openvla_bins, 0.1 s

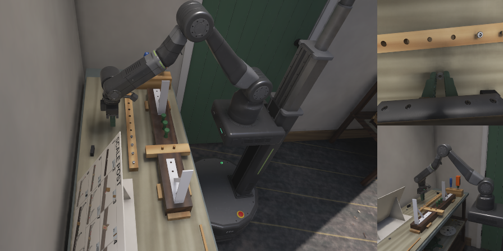R -325 -15 1114, -17 71 69, 21 71 -68, 15. Base. Camera 871, 17 -70 -69

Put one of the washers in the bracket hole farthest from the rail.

139 116 139 128 128 128 0 128 128 128
